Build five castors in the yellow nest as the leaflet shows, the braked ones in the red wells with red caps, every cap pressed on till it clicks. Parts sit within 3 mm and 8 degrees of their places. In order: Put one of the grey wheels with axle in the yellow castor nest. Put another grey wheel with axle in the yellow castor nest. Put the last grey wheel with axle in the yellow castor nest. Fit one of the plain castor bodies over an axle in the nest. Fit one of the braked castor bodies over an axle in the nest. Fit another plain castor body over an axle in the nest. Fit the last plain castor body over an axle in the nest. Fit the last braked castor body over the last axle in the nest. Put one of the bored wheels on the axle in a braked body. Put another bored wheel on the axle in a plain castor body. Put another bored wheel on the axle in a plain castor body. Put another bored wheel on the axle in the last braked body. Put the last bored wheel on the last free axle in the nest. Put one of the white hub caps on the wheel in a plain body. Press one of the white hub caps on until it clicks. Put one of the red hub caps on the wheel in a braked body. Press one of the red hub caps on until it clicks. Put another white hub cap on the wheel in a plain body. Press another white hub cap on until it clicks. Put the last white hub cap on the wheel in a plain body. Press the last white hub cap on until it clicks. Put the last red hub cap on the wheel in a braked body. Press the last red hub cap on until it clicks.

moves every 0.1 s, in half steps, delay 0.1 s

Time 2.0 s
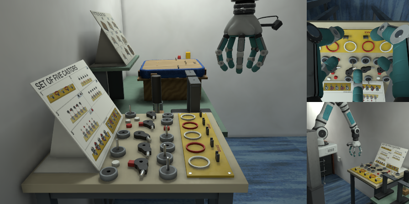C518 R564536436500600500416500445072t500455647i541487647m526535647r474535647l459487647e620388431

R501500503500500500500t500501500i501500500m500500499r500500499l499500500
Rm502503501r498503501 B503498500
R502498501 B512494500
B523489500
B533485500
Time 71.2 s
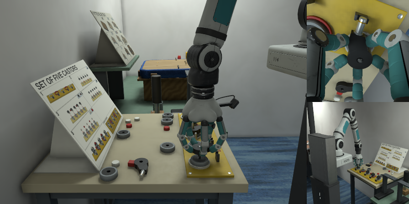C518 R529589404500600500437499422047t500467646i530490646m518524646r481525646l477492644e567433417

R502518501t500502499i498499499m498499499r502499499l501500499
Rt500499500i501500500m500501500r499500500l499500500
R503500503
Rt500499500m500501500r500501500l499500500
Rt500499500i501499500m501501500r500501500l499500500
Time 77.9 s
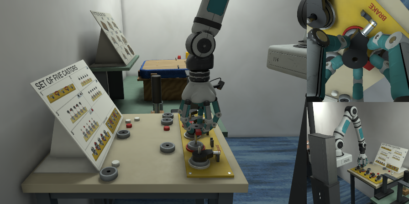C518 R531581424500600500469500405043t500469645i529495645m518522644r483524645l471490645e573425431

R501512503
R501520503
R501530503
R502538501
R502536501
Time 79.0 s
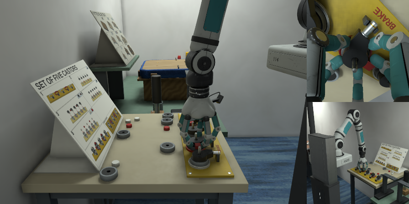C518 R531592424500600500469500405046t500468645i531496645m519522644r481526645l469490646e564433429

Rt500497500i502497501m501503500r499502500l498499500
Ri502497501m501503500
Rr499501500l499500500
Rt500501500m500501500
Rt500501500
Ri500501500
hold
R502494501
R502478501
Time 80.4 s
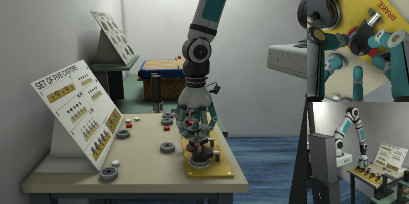C518 R527583426500600500469500405051t500466646i533493646m520526645r480528645l467489646e569428431

R407486550m501502501l499500500
R407492552500502500500t500499500
R407496552500502500500t500499500m501501500
R405498551500502500500
R405502551
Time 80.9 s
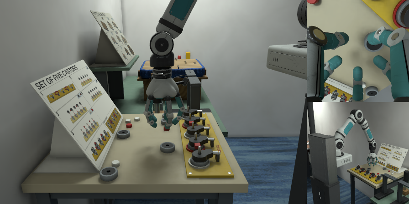C518 R502580439500600500467500406056t500464646i535489647m521529647r479529646l465489647e562435439

R407504552501504503500
R407504550
R411504547
R430504538500502500500i500499500
R452504527
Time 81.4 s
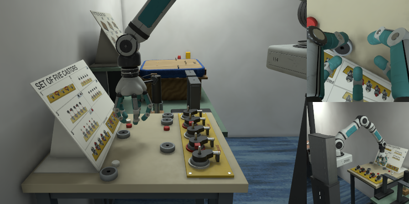C518 R473581454500600500465500406057t500463646i535489647m522530647r479529646l465489647e549452446

R477500514
R494498504
hold
hold
hold
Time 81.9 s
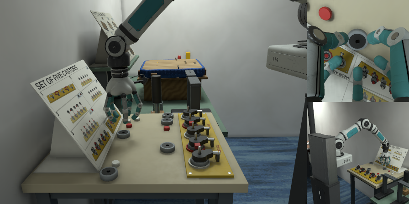C518 R469582457500600500464500407057t500463646i535488647m522530647r479529646l465489647e547455447

hold
hold
R503498499
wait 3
R503516499
R501536498499500502500
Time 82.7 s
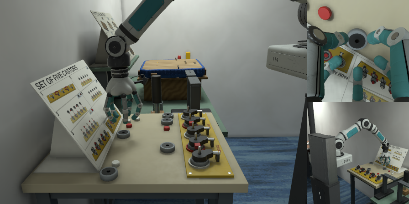C518 R468582456500600500464500407057t500463646i535488647m522530647r479529646l465489647e547455447

R501556498
R502564501
R502552501
R502530501t500501500i498501500m499499500r501499500l502500500
R502512501t500505500i495502500m497496500r502497500l504501500
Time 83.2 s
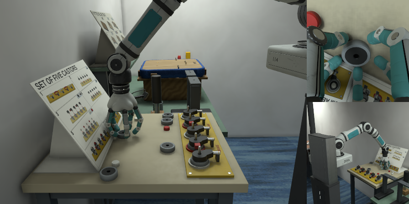C518 R468597456500600500464500407057t500463646i535488647m522530647r479529646l465489646e543464447

R503506499l504502500
Rt500505500i495502500m497496500r502497500l504502500
R502498501t500504500i496501500m497496500r502497500l504502500
Rt500501499i498501499m499498499r501499499l502500499
Rt500504498i494502497m496495497r503495498l506502497
R504496502t500507497i489503495m493491495r506491496l511503495
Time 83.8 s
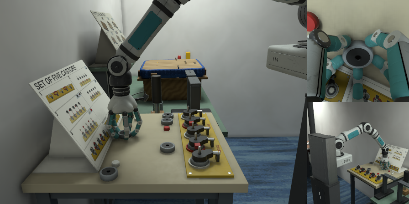C518 R468598456500600500464500407047t500469646i530490647m519525647r481526646l470490647e543465447

R516484503t500508497m493491495r507491496l511504495
R532470507i489503496m494491496
R560462512
R584460518l511503496
R596464519
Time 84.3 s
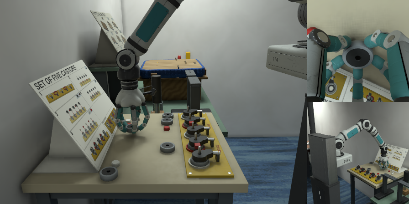C518 R478592458499600500464500407045t500470646i528491646m518524646r482525646l471491646e547457448

R600468520
R600470520
R602472521
R602476521
R602478521
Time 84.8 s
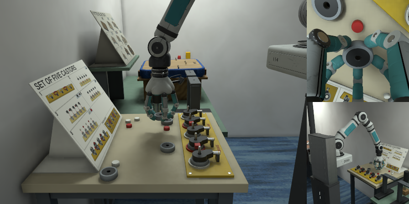C518 R505584463499600500464499407045t500470646i529490646m518524646r482525646l471491646e560438451

R602480521
R598484520
R576492515
R552500511
R528502505
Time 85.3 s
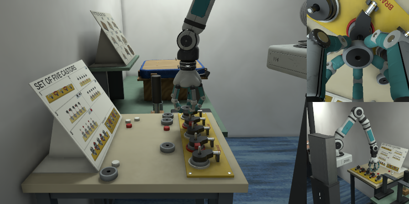C518 R530580469499600500464499407045t500470646i529490646m518524646r482525646l471491646e574427455

hold
hold
hold
R499502502501500498500
R499506502
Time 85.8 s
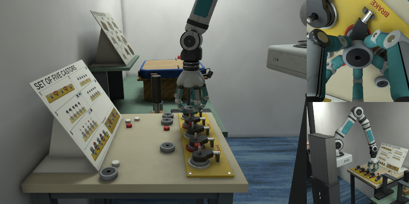C518 R531581469500600500464500407045t500470646i529490646m518524646r482525646l471491646e574426455

R502510501
R502514501
R502518501
R502522501l510502496
R502524501
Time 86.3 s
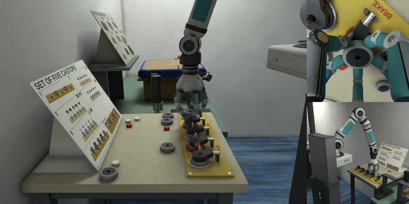C518 R531585469501600500464500407045t500470646i529490646m518524646r482525646l471491646e571429456

R502520501t500505498i492503497m495494497r505494497l508501497
R502510501t500502499i497501499m498498499r502498499l503501499
R502502501t500499500i501500500m501500500r500501500l499500500
hold
Rt500499500i501500500m500501500r499501500l499500500
Rt500499500m500501500
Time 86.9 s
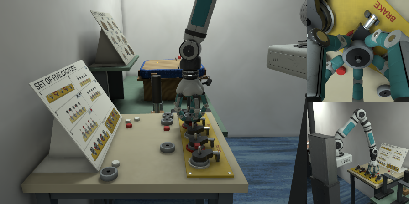C518 R531589469500600500464500407048t500468646i530490646m519526646r481526646l469490646e568432457

Rt500498500i503499500m501502500r498502500l498499500
hold
Rr499501500
Ri503499501
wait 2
R502482501
R502468501
R497462507500498500500t500499500
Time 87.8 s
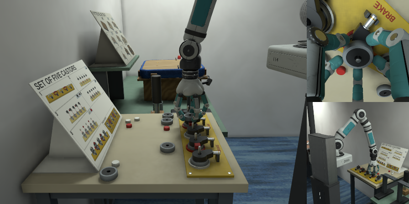C518 R531586469500600500464500407052t500466646i533489646m520527646r480528646l468490646e570429456

R490468520500496500500t500497500i501500500m501502500r499502500l498499500
R474476541500492500500t500496500i503499500m502503500r498503500l496499500
R460486564500488500500
R454496574500486500500r499502501
R450502577500484500500m501501501
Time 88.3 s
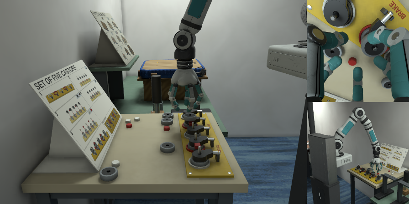C518 R524580480500600500471500404059t500462646i536488647m522530646r478530646l464489646e571430461

R450504577500484500500t500499500
R454506574500486500500
R465506557501490503500
R477504538501494503500
R490500518502496501500
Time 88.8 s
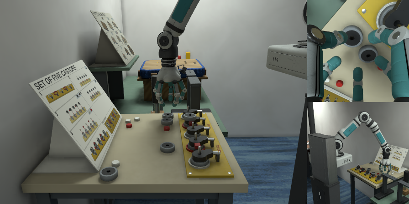C518 R513582497501600500483500401061t500461646i537488647m523531647r478531647l464489646e567438469

R498500504
hold
hold
hold
hold
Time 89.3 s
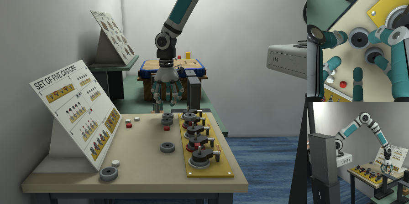C518 R511582499500600500485500401061t500461646i537488647m523531647r478531647l464489646e566439470

R503516497
R507536494
R504554495499500502500
R503562497t500501501i498501500m498498500r501498500l501500501
R503552499t500504501i495502500m496495500r503495500l504501501
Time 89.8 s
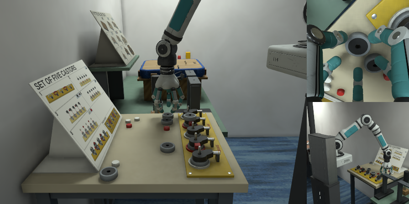C518 R512593498500600500485500401060t500461646i536488647m522531647r478531647l464488646e561446472

R503532499t500508500l504501500
R503514499t500506500i495501500m497495500r503495500l505502500
Rt500506500i495501500m497496500r503496500l505502500
Rt500503500i496501500l505501500
Rt500503498i497501498m497496498r503496498l504501498
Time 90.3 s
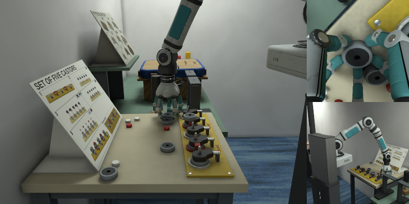C518 R512598498500600500485500401047t500469647i530490647m518525647r481526647l469490647e559449473

Rt500506496i493503496m494492495r506492495l508502496
Rt500507497i492503496m493491495r506491495l509503496
R502496501t500509497i491503496m493490495r507491495l510503496
R502482501l510504496
R505464498i491503497
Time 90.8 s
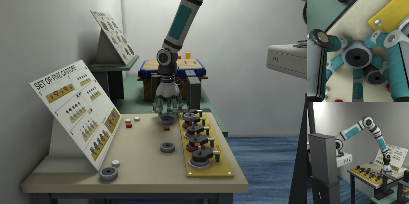C518 R512597499500600500485500401044t500470646i528491645m518524646r482525646l470490646e560448473

R513446495r506491496
R526434489l510503496
R544434484
R559444477
R569464475
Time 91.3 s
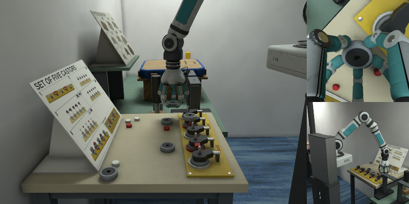C518 R519582496499600500485500401044t500470646i528491646m518524646r482525646l471490646e568437469

R569482475
R554498479
R533508488
R515508495
hold
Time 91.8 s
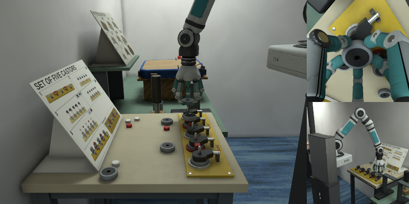C518 R532580491499600500485500401044t500470646i528491646m518524646r482525646l471490646e576429466

hold
R503498499
hold
R503502499501500498500
R503506499
R503512499
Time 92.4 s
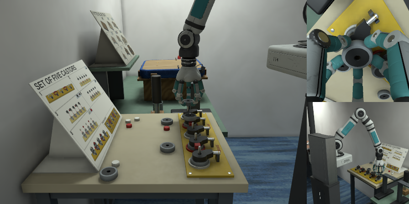C518 R533581490501600500485500401044t500470646i528491646m518524646r482525646l471490646e575429466

R502514501
R502518501
R502522501
R502522501
R503520499t500507497i493502498m495493497r504493497l507503497
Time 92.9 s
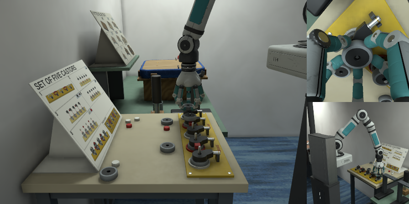C518 R533586491501600500485500401044t500470646i528491646m518524646r482525646l471490646e572432468

R503512499t500502499i498501499m498498499r501497499l503501499
Rt500499500i501500500m500501500r500501500l499500500
hold
Rt500499500m501500500r500501500l499500500
Rt500499500i501500500m501500500r499500500
Rt500497500i503499500m502502500r498502500l497499500
Ri504499500
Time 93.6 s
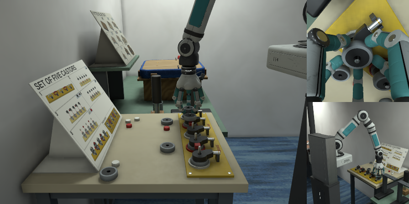C518 R533589491501600500485500401048t500468646i530490646m519525647r481526646l469490646e571434469

Ri504498500l498499500
Rl500499500
Rl501500500
hold
hold
R502482501
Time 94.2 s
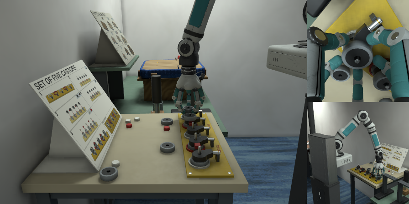C518 R533589491501600500485500401053t500465646i534488646m521527647r480528646l467489646e571434469

R498466499500502500500t500499500i501500500m501501500r499501500l499500500
R489458495500510500500t500497500i502500501m502503500r498503500l497499500
R478462491500516500500t500497500m502503500
R454472485500522500500i502500501l497499500
R437486480500526500500t500499500
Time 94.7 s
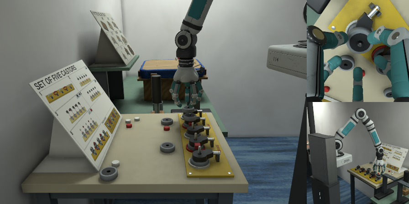C518 R529580489500600500476501403059t500462647i535488646m522530647r478530646l465488646e574430465

R428500476500528500500m500501500
R428510476499528502500
R443512480499522502500
R464510487500516500500
R483504493
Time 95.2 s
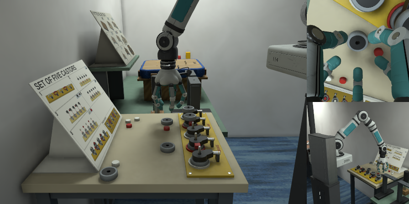C518 R511582483501600500454501411060t500462647i536488647m522531647r478531646l463488646e566435462

R496500498499502502500
hold
hold
R501516498500496500500
R502538496500494500500
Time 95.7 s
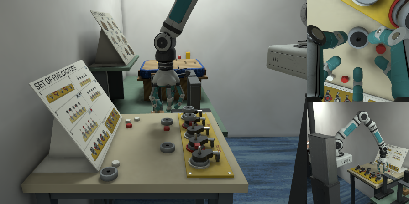C518 R509582483500600500452500412061t500462647i536488647m522531647r478531646l463488646e565436461

R502556496499492502500
R501562498499494502500t500502500i498500500m499499500r501499500l501500500
R502552501t500505500i495501500m497496500r503496500l504501500
R502532501i495502500l508503500
R503514499t500505500i495502500m497496500r503496500l504502500
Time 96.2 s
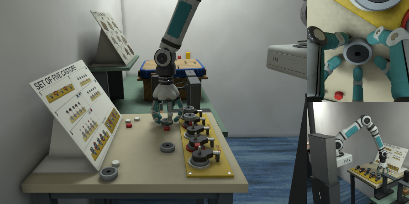C518 R509597483500600500456500410053t500466647i533489647m520528647r480528646l467489646e557446464

Rt500505500i495502500m497496500r503496500l504502500
Rt500504500m497496500r503496500l504501500
Rt500502499i495501498m497496498r502497499l505501499
Rt500505497i491503496m495493496r505493496l509503496
Rt500508496i488504494m493490494r507490494l512504494
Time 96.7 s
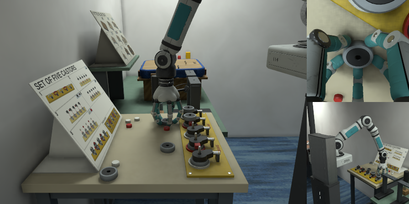C518 R509598482500600500456500410046t500469646i529490646m518525646r482525646l471490646e557447464

R502496501i489504495m494491495r507491495l511504495
R503480499m494491496
R504460495r506492496
R511442483
R523434466
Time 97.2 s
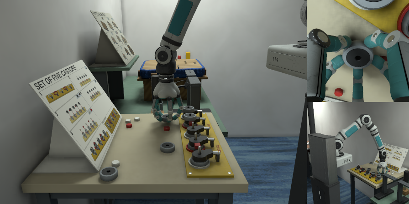C518 R510592482500600500456500410045t500470646i528491646m518525646r482525646l471491646e559444463

R534440445
R544452427
R549466419
R551478415
R552488413
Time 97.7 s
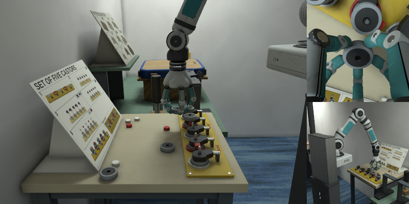C518 R520579464499600500456500410045t500470646i528491646m518525646r482525646l471491646e569429453

R549498419
R539506438
R525510461
R514508482
hold
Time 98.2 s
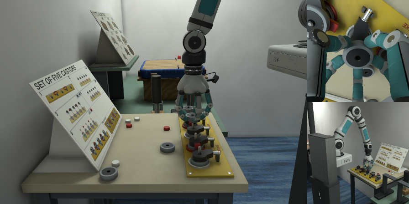C518 R530580447500600500456500410045t500470646i528491646m518525646r482525646l471491646e573425443

hold
hold
R499502502
R499506502498498499500
R501510503
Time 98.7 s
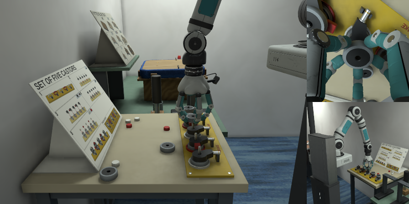C518 R530581447500600500456500410045t500470646i528491646m518525646r482525646l471491646e573425443

R501514503500500500500
R501518503
R502522501
R502524501
R502522501t500505498i492503497m495494497r505494497l508503497
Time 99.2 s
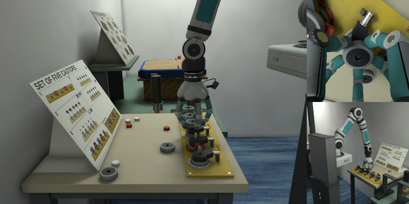C518 R530587447500600499457500410045t500470646i528491646m518525646r482525646l471491646e567430444

Rt500502499i497501499m498498499r502498499l503501499
R502502501t500499500i501500500m501500500r499500500l499500500
hold
Rt500499500i501500500m500501500r500501500l499500500
Rt500499500m500501500r500501500l499500500
Rt500498500i503499500m501502500r499502500l498499500
Rt500498500
hold
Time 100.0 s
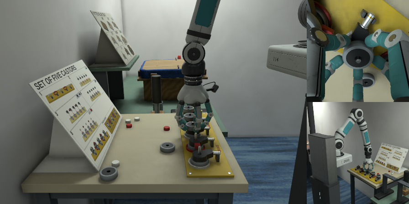C518 R530589447500600499457500410052t500466646i531490646m520528646r480528646l468489646e566431444

Ri503499501
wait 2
R502482501i503499501
R499464497t500499500i504499501m501501500r499501500l499500500
R488456488500502500500t500497500i504499500m502503500r498502500l497499500
R473462478t500496500r498503500l496499500
R449474461500502500500
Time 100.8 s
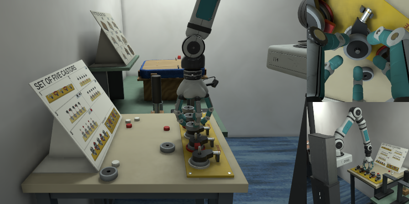C518 R528581445500600500456500410056t500464646i536489646m521529646r479529646l466489646e571426441

R433488448500504500500m501501500
R427502441500504500500
R431512443500504500500
R447512456
R464508472499502502500
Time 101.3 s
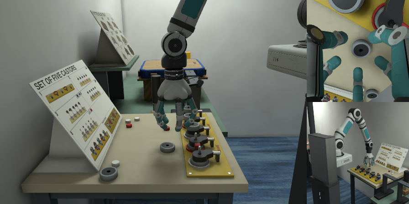C518 R510581431501600500453501412060t500462646i537488646m522531646r478531646l464488646e564433434

R484504487
R497500497
hold
hold
hold
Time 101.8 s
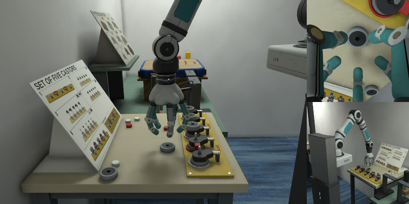C518 R507582428500600500452500412060t500462646i537488646m522531646r478531646l464488646e562434432

hold
R500498504
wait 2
R504500502
hold
R502502501
